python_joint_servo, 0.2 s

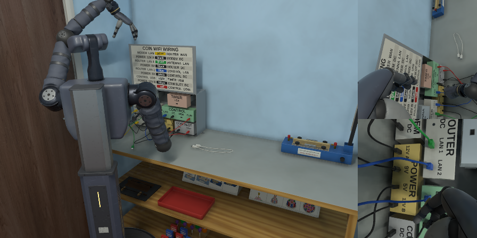R joints 14 13 -21 116 -27 -90 -10, 530 -269 898, 13 -69 -71, 99 17 1, 12, tips 15 28 124, 15 66 125, 6 43 74, -10 40 66, -21 39 60. L joints 143 -3 -85 42 -46 96 156, 423 -94 1450, 15 16 -97, -13 98 15, 96, tips 15 12 123, 21 -106 124, 4 -106 125, -13 -107 122, -28 -104 102. Torso joints 702. Base. Camera -1350 -373 1599, 94 -1 -35, -2 -100 -3
right.servo_j([0.247, 0.222, -0.375, 2.023, -0.475, -1.565, -0.181])
right.gripper.move(0.012)
right.move_thumb(0.015, 0.028, 0.124)
right.move_index(0.015, 0.066, 0.125)
right.move_middle(0.006, 0.043, 0.074)
right.move_ring(-0.010, 0.040, 0.066)
right.move_little(-0.021, 0.039, 0.060)
left.servo_j([2.492, -0.059, -1.488, 0.737, -0.811, 1.680, 2.726])
left.gripper.move(0.096)
left.move_thumb(0.015, 0.012, 0.123)
left.move_index(0.021, -0.106, 0.124)
left.move_middle(0.004, -0.106, 0.125)
left.move_ring(-0.013, -0.107, 0.122)
left.move_little(-0.028, -0.104, 0.102)
torso.move(0.702)
base.move(0.000, 0.000, 0.000)

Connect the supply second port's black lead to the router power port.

right.servo_j([0.259, 0.208, -0.436, 1.995, -0.590, -1.693, -0.051])
right.move_ring(-0.010, 0.041, 0.066)
left.servo_j([2.492, -0.059, -1.488, 0.735, -0.811, 1.681, 2.725])
